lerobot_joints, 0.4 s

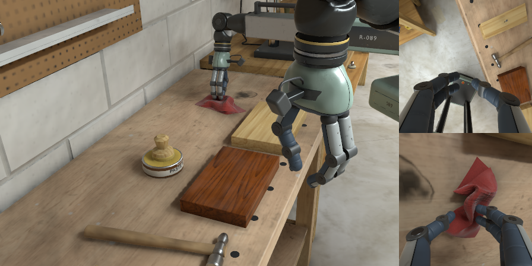R joints 55 88 238 14 -92 -105, 465 -661 37, 16 20 -97, 62 74 26, 36, tips 0 -28 146, 12 26 146, -12 26 147. L joints 4 112 267 1 -111 105, 690 213 307, 2 -1 -100, 32 -95 2, 21, tips 0 20 145, 12 -18 146, -12 -18 146. Torso joints 664. Camera 969 613 615, -28 -84 -47, -94 34 -5
{"right_j1.pos": 55.2, "right_j2.pos": 88.2, "right_j3.pos": 237.7, "right_j4.pos": 14.3, "right_j5.pos": -92.5, "right_j6.pos": -105.1, "right_grip.pos": 29, "right_thumb_x.pos": 0.0, "right_thumb_y.pos": -27.5, "right_thumb_z.pos": 145.7, "right_index_x.pos": 11.5, "right_index_y.pos": 26.0, "right_index_z.pos": 146.4, "right_middle_x.pos": -11.5, "right_middle_y.pos": 26.0, "right_middle_z.pos": 146.6, "left_j1.pos": 4.2, "left_j2.pos": 112.0, "left_j3.pos": 267.0, "left_j4.pos": 0.9, "left_j5.pos": -111.1, "left_j6.pos": 104.8, "left_grip.pos": 16, "left_thumb_x.pos": 0.0, "left_thumb_y.pos": 19.6, "left_thumb_z.pos": 145.1, "left_index_x.pos": 11.5, "left_index_y.pos": -18.4, "left_index_z.pos": 146.4, "left_middle_x.pos": -11.5, "left_middle_y.pos": -18.1, "left_middle_z.pos": 146.0, "t1.pos": 664.0}

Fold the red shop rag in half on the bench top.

{"right_j1.pos": 55.5, "right_j2.pos": 89.6, "right_j3.pos": 237.9, "right_j4.pos": 14.3, "right_j5.pos": -93.9, "right_j6.pos": -105.0, "right_grip.pos": 29, "right_thumb_x.pos": 0.0, "right_thumb_y.pos": -27.4, "right_thumb_z.pos": 145.5, "right_index_x.pos": 11.5, "right_index_y.pos": 27.0, "right_index_z.pos": 146.2, "right_middle_x.pos": -11.5, "right_middle_y.pos": 26.2, "right_middle_z.pos": 146.5, "left_j1.pos": 4.2, "left_j2.pos": 112.0, "left_j3.pos": 267.0, "left_j4.pos": 0.9, "left_j5.pos": -111.1, "left_j6.pos": 104.8, "left_grip.pos": 16, "left_thumb_x.pos": 0.0, "left_thumb_y.pos": 19.4, "left_thumb_z.pos": 145.0, "left_index_x.pos": 11.5, "left_index_y.pos": -18.8, "left_index_z.pos": 146.2, "left_middle_x.pos": -11.5, "left_middle_y.pos": -18.4, "left_middle_z.pos": 145.9, "t1.pos": 664.0}
